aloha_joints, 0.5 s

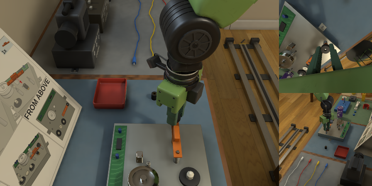R joints -8 35 111 0 34 -139, 784 98 74, 0 0 -100, -54 -84 0, 23. Torso joints 531. Base. Camera 851 473 540, 3 -70 -71, -100 -3 -1
[-0.135, 0.610, 1.936, 0.001, 0.592, -2.433, 0.22, 0.531, 0.000, 0.000, 0.000]

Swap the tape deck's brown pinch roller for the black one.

[-0.133, 0.608, 1.933, 0.000, 0.597, -2.434, 0.37, 0.531, 0.000, 0.000, 0.000]
